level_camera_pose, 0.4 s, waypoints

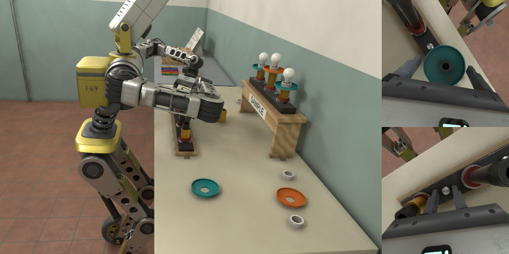R 10 556 1171, -33 94 5, 15 0 99, 33. L -18 514 1396, -32 86 -40, -79 0 62, 110. Base. Camera 618, 3 43 90, 100 -7 0
R502639543467594505515500599033 L496628599468586460421500562110 B500500500

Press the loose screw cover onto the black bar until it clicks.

R502639543499600499515501599004
